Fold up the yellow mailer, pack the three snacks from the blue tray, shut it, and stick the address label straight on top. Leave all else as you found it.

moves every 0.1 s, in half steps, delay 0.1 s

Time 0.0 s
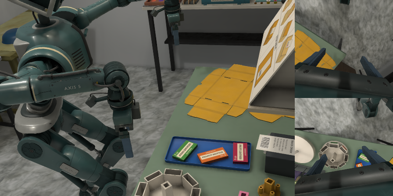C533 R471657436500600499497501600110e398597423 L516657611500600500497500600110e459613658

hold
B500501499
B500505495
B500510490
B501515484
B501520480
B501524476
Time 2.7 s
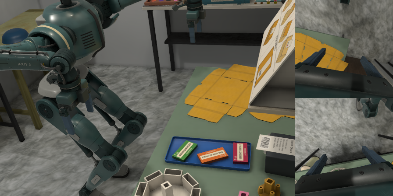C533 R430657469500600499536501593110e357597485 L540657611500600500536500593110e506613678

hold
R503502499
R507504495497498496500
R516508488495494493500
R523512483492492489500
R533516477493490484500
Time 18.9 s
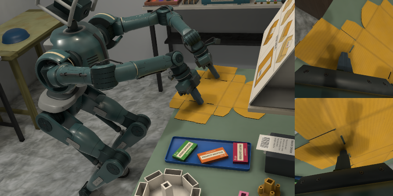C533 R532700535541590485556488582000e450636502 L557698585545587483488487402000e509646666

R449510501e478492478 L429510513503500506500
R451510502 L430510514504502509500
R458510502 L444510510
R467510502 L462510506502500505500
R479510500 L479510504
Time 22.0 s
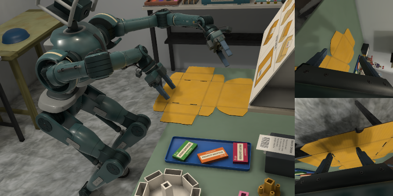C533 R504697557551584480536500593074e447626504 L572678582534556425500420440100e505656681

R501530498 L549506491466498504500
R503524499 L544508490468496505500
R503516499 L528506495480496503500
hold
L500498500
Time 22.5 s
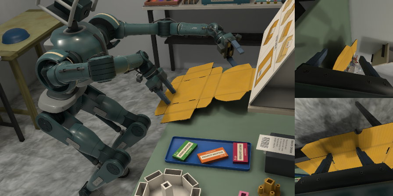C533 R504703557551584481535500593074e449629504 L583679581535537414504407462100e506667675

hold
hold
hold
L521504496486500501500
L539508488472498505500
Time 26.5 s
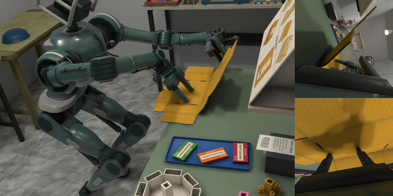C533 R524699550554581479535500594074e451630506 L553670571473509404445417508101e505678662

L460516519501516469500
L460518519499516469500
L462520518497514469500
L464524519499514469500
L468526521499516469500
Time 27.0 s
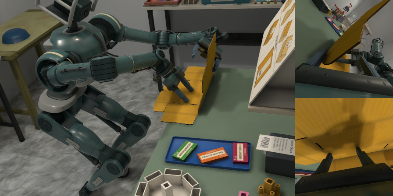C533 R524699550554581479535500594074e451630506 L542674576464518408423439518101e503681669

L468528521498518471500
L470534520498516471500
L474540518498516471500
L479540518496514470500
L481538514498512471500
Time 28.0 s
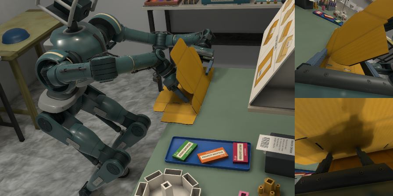C533 R524699550555581479535500594074e451630506 L534685582461535415408482535101e499685676

L558508487513502473500
L563514506511504472500
L562518528510506474500
L557518546511504476500
L551514556513504477500
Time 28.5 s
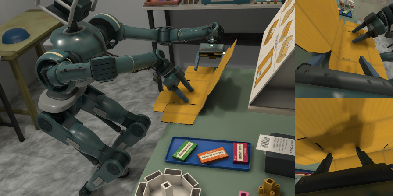C533 R524699550554581479535500594074e451630506 L549688584469553421407502538100e505676669

L550514562513504477500
L547514556511504481500
L530510533507502488500
L510504510
hold
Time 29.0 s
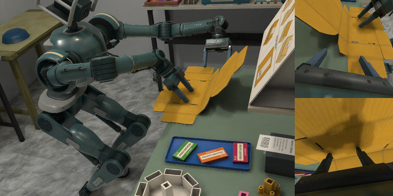C533 R524699550554581479535500594074e451630506 L559691597477564427410514541100e506670670

hold
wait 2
L502504497
L504504497
hold
L501502498
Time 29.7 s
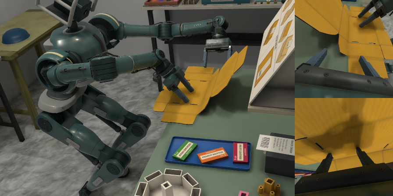C533 R524699550554581479535500594074e451630506 L559691597477564427410514541100e506670670

hold
hold
R502522497506500517500 L509504500502510488460
R502524497510500531500 L515506502505520475460
R502526497513500535500 L516508500505522471460
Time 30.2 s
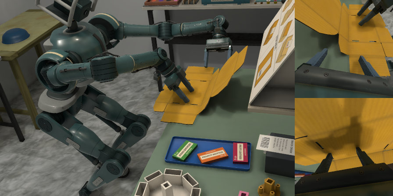C533 R524699550548586482535500594074e451631506 L560691597478567429413520546094e506669669

R502526497513500535500 L518508501505522471460
R503528495510500535500 L518506501503522470460
R503528495510500535500 L518506501502522471460
R503530495508500534500 L518506501504522472460
R502530497506500533500 L518508501505522471460
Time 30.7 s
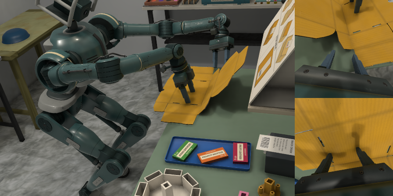C533 R524700550521597492534500594074e455634509 L564692598483574435431538562054e508666666

R502530497502500522500 L518508501505522471460
L518506501503522470464
L518506501503520470500
L518510501504520472500
L517510498504522472500
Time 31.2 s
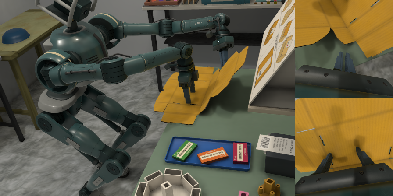C533 R524700550506600497534501594074e458637514 L569693598494581441462553576004e508664665

L515508497505522471500
L515508494503522470500
L509510484504520472500
L490514456502516480500
L472514436501510489500
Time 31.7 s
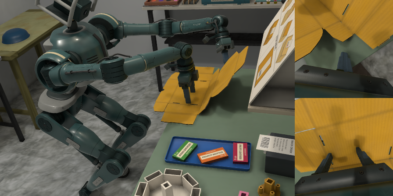C533 R524700550506600497534501594074e458637513 L572695596504583444491556582000e508665666

L459510459500504496500
L453502494
L454492516
L452490517
L451490509
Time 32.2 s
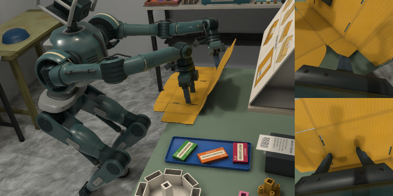C533 R524700550506600497534501594074e458637513 L560694590507583444498556583000e506668672

L453486501
L456482489
L461484476
L469488465
L475494454
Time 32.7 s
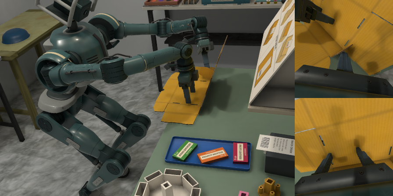C533 R524700550506600497534501594074e458637513 L547689587506583444498556583000e505669677

L485500448
L495506447
L506512448500500500500
L515518453
L521524459
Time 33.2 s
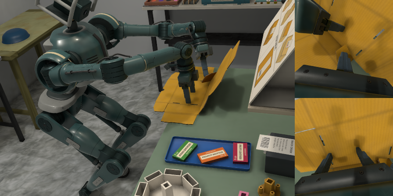C533 R524700550506600497534501594074e458637513 L545690573506583444498556583000e507668668

L525524468
L517516482
L505504498
L491488529
L483476559
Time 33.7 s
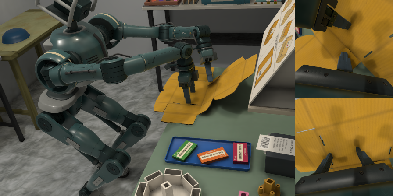C533 R524700550506600497534501594074e458637513 L548692569506583444498556583000e508668660

L496480576
L506494579503500499500
L486504575504500489500
L454512566507500479500
L433516559510498474500
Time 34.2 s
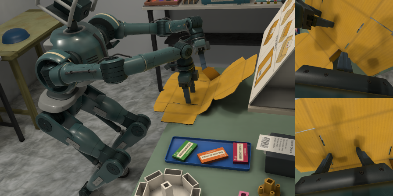C533 R524700550506600497534501594074e458637513 L543689589512583446501554584000e504668679

L422516550509498471500
L416516540509500471500
L412518526510500474500
L409516499509504480500
L407514473507506488500
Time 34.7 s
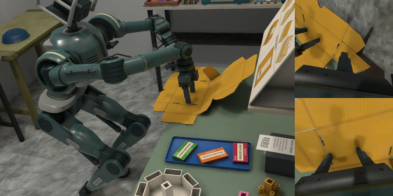C533 R524700550506600497534501594074e458637513 L520693600536581454514544589000e496668698

L410512456507506492500
L415512450504506493500
L427526450500502491500
L442544452495498488500
L468560459486492483500
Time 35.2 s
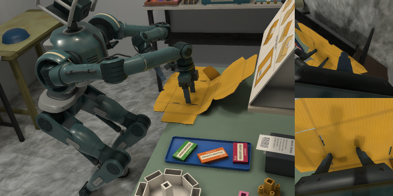C533 R524700550506600497534501594074e458637514 L497698588542578455522540589000e502674682

L490564469481490480500
L498540483486494488500
L501514494
hold
L504502500500500500500
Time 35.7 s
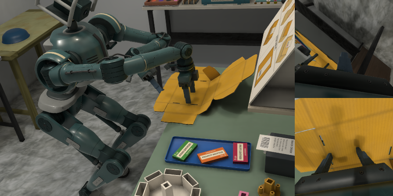C533 R524700550506600497534501594074e458637513 L493708583553568450521547586000e500685675

hold
hold
L519502487498500499500
L532498479
L525480484
L513462493
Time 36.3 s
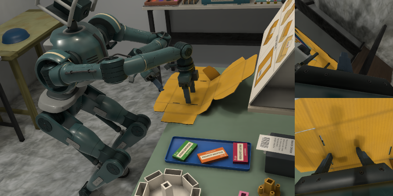C533 R524700550506600497534501594074e458637513 L498707580554567449522547585000e500684675

L512454495
L520454493498500499500
L526456490
L535460487
L542468487
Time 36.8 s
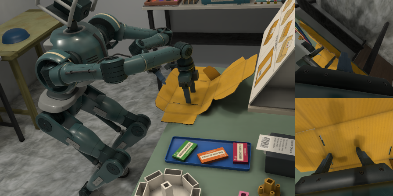C533 R524700550507600497534501594074e458637514 L502695579553567449522547585000e503678673

L548474488
R497528496496500503500 L552484485
L552496485
L549508486
L545514486
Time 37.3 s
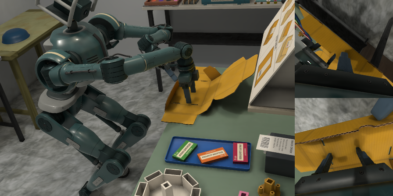C533 R525700550507600497534501594074e458637514 L513690575553567448522548585000e505674673

L528514491
R497528498
hold
L507504499500500500500
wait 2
L475500516500500500500
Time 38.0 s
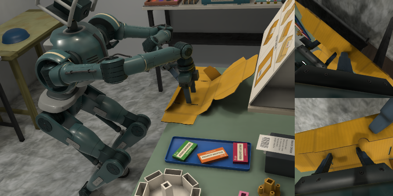C533 R525700550507600497534501594074e458637514 L517692574553567448522548585000e504674673

L446498534
L441510552501502507500
L457522561500502516500
L483522559500502525500
L509514553499504530500
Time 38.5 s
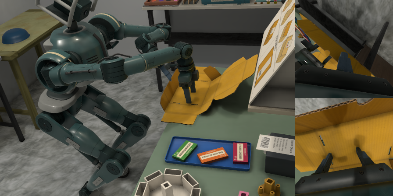C533 R525700550507600497534501594074e458637514 L506693584549569447521549584000e502674682

L522510551500504532500
L523510549499504534500
L524508548499504534500
L524508548499504534500
L524508548499504534500
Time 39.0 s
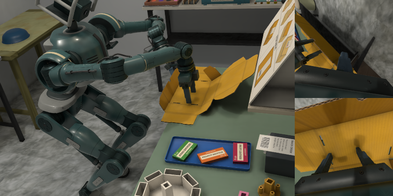C533 R525700550507600497534501594074e458637514 L510696598524580445508554584000e493669701

L524506543499504531500
L531498518500502521500
L540488490
L543482476
L542480473
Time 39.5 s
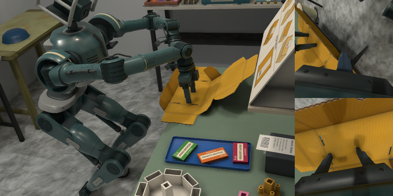C533 R525700550507600497534501594074e458637514 L518695605505583444498556583000e491667705

L537482466
L531484458
L517486450
L504490447
L490494448
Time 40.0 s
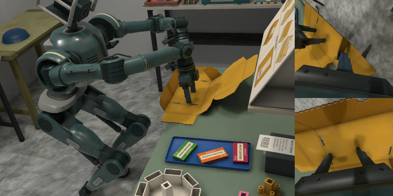C533 R525700550507600497534501594074e458637514 L526690595505583445498555583000e499668693

L479500452
L467508456
L462514465
L459518475
L461518483
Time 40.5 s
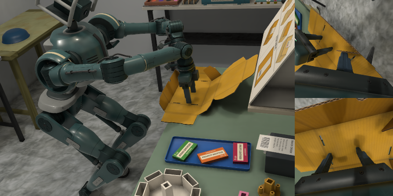C533 R525700550507600497534501594074e458637514 L519690583506583445498556583000e503669683

L477514492
L497504501
L530490517500500500500
L556480536
L555486558
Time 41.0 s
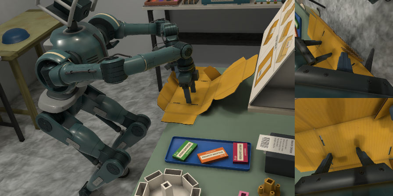C533 R525700550507600497534501594074e458637514 L516691582506583444498556583000e503669683

L541496571502500497500
L518506570504502484500
L502512563508502473500
L495516554510500466500
L493516549510500466500
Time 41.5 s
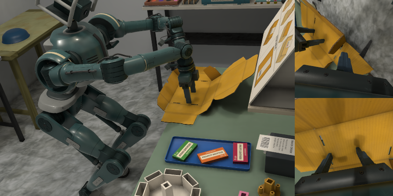C533 R525700550507600497534501594074e458637514 L524690600515583447506553585000e496667698

L491516548510502469500
L491518545509502468500
L493528542508498465500
L497538535505496466500
L500558521500492468500
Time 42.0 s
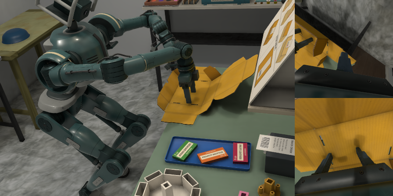C533 R525700550507600497534501594074e458637514 L522695613542578454521541589000e486665711

L502570508495490472500
L502548501496494482500
hold
hold
hold
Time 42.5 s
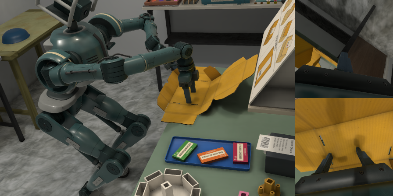C533 R525700550507600497534501594074e458637514 L521707616560567456524537590000e480669715

L529500489
L552494476
L541468480
L517442486
L505432482
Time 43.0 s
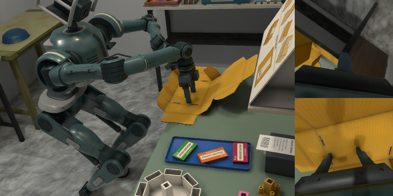C533 R525700550507600497535501594074e458637514 L528704613560567456524537590000e484670711

L501434473
L498438462
L497444452498500499500
L495454444
L491464438
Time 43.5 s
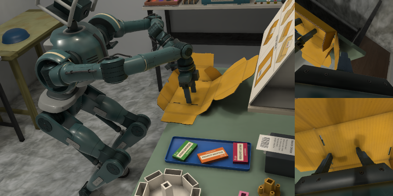C533 R525700550507600497535501594074e458637514 L527686605560567456524538589000e493668702

L489476434e542494425
L493480439
L496484461
L499498490
L508512527
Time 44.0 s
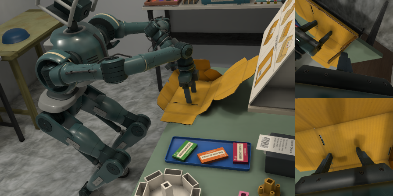C533 R525700550507600497535500594074e458637514 L525680590560567456524537590000e503667685

L513522558
L513534567
L513540562
L513548558
L511550550
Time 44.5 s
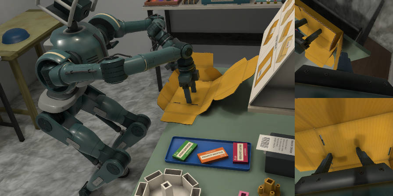C533 R525700550507600497535500594074e458637514 L527685602560567455524538589000e494668701

L507532529
hold
L503502499
hold
R494524499497498505460 L500500500501498503540
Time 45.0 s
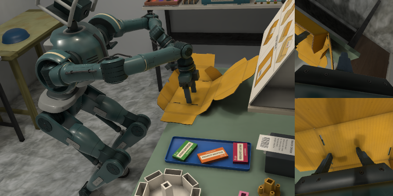C533 R525700550507600497535501594074e458637514 L529692611560567455524538589000e487668709

R494500499497498505460 L492486507500488512540
R491474495498498503460 L483470514498478520540
R492470482505504496500 L479462513498474524540
R490482469514510492500 L479464509498472524540
R490496460517512491500 L484470496498472524500
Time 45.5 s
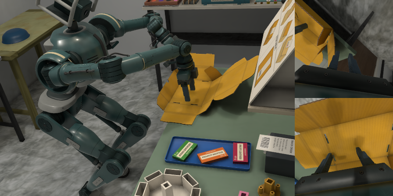C533 R523696547508600499537498593071e456635512 L525686613556575464503541591032e490665706

R490498460518512489460e461502446 L490474485498474524500
R490498460518514489460 L494476478499474527500
R489498462519514490460 L498478471499472527500
R491498463518512492460 L500480468498472524500e533482436
R490498460517512491500 L498482467498474524500e527466448
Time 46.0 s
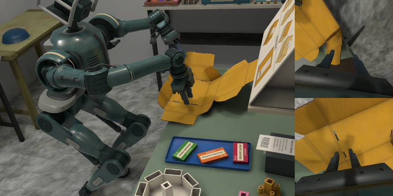C533 R520695536519597514547478585026e445637497 L523679608543587476469539587059e501663691

R489498462518512489500 L501484466498474524500e521450459
R489498462518512489500 L504486463498472524500e518446460
R490498460517512491500 L506488460498472524500
R492498461518512492500 L510490457496474523500e512472450
R496500459518514492500 L515496453496474523500e509464455
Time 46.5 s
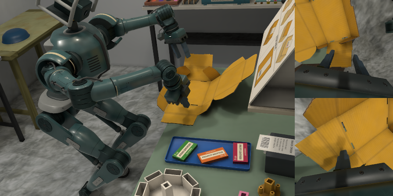C533 R518695526530592527554460574000e433641486 L523675597527595483440530574059e507652677

R499500456518514492500 L519498449498474524500e509474448
R515500453518510492500 L523502446498474524500e508488436
R532502451516508495500 L527506444498474524500
R546504459511504501500 L528508442496472523500
R556504470504500505500 L527514444496474523500
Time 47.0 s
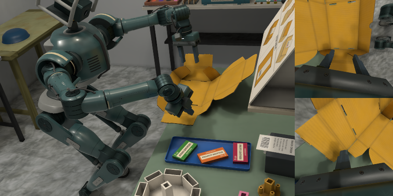C533 R522695513539584538558446561000e426647481 L530675582507599486418514555059e509646661

R563504473502498505500 L527534448497474521500
R562508475502496505500 L524558454498478520500
R561508489502496505500 L514582471498486512500
R559508505500498504500 L506598490
R546508533 L502588501
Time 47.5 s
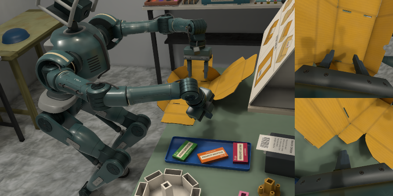C533 R539696508533585542559447561000e445650494 L535690571493599484408499538059e509651646

R531508547 L500566500
R516504532 L500536500
R508502511500500500500
hold
hold
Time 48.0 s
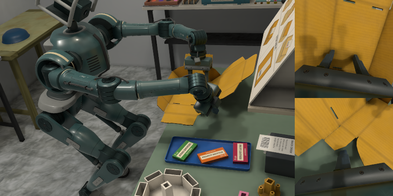C533 R544698515532585541559448562000e453651503 L535699571494598484408500538059e509658648

hold
hold
hold
R502502497
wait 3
R482502508500498500500
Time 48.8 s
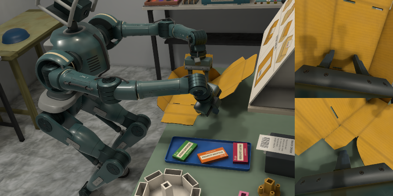C533 R544697515532585541559448561000e453651503 L535699571494598484408500538059e509658648

R461500517500496500500e458490449
R452492517499498497500e445482442
R455486518499500493500
R460484523498502492500
R466478529498504492500
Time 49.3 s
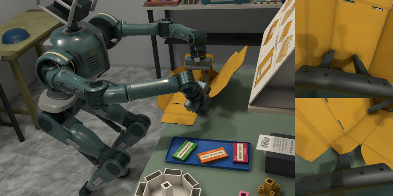C533 R535695518535585541557447563000e442648492 L535699571494598484408500538059e509658648

R475478536499504493500
R485480542500504496500
R499486547
R509490553
R518498554501498498500
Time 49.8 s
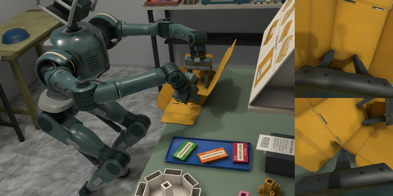C533 R529690529541583538556444561000e436644487 L535699571494598484408500538059e509658648

R524506550503498499500
R529516542505498498500
R531522538506498497500
R533526528506498497500
R530526519506498497500
